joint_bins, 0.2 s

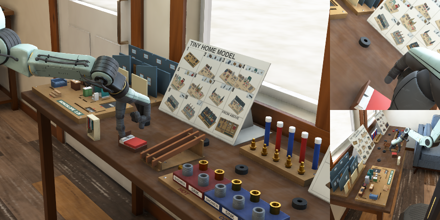R joints -10 15 74 35 -73 -69, 575 208 49, 1 2 -100, 30 96 2, 45, tips 19 12 149, 19 100 150, 8 52 89, -13 48 80. Torso joints 785. Base. Camera 1340 -1194 721, -39 85 -36, 91 42 2

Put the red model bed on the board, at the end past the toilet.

128 129 118 130 135 123 99 128 128 128 128 128 128 128 128 128 128 128 128 128 128 128 128
